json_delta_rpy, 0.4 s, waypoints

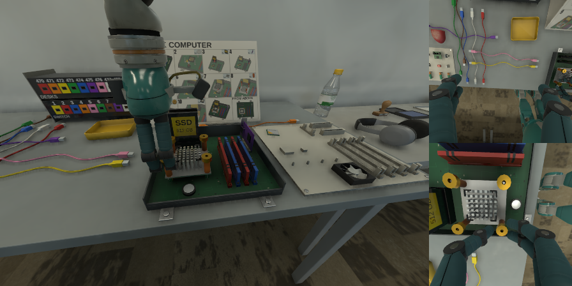R 412 47 71, 0 0 -100, -100 -8 0, 21, tips 0 -20 146, 12 18 147, -12 18 146. L 511 372 313, 0 1 -100, 0 -100 -1, 126, tips 0 75 145, 12 -74 147, -12 -74 147. Base. Head -8 33. Camera 196 -12 234, 83 -12 -54, -14 -99 0

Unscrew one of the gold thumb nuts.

{"right": {"position": {"x": -0.8, "y": -1.8, "z": 0.0}, "rotation": {"roll": 0.5, "pitch": -0.4, "yaw": -50.1}, "thumb": {"thumb_x": 0.0, "thumb_y": -0.3, "thumb_z": 0.0}, "index": {"index_x": 0.0, "index_y": -0.4, "index_z": 0.0}, "middle": {"middle_x": 0.0, "middle_y": 0.6, "middle_z": 0.0}}, "left": {"position": {"x": 0.1, "y": -0.2, "z": 0.0}}, "base": {"forward": 0.0, "left": -0.2, "turn_left": 0.0}}
